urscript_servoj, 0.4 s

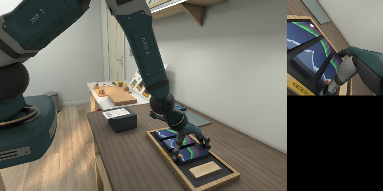R joints 17 39 120 -18 -16, 567 -146 24, 2 -18 -98, 100 -6 3, 96, tips 15 -20 118, 20 113 120, 4 112 122. Torso joints 642. Base. Camera 206 -468 381, 44 85 -30, 89 -45 3
servoj([0.2898, 0.6813, 2.0880, -0.3223, -0.2850])
rq_move(0)
set_thumb([0.015, -0.020, 0.118])
set_index([0.020, 0.113, 0.120])
set_middle([0.004, 0.112, 0.122])
set_torso([0.642])
set_base([0.000, 0.000, 0.0000])

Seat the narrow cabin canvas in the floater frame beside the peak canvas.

servoj([0.2905, 0.6836, 2.0914, -0.3286, -0.2856])
set_thumb([0.015, -0.023, 0.117])
set_index([0.020, 0.116, 0.119])
set_middle([0.005, 0.114, 0.121])
set_base([0.000, 0.000, 0.0003])
